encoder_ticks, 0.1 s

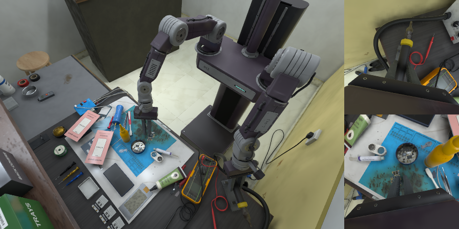R joints 2 64 81 40 24 -78, 578 -137 34, 28 25 -93, 66 -75 0, 13. L joints 10 51 102 -54 19 96, 500 337 73, 21 31 -93, 83 -56 0, 28. Torso joints 649. Camera 805 249 837, -41 -38 -83, -70 72 2
2070,2774,2973,2503,2316,1156,13,2163,2624,3207,1433,2267,3142,28,649

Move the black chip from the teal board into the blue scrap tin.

2069,2777,2972,2507,2314,1153,13,2163,2622,3208,1435,2268,3140,0,650
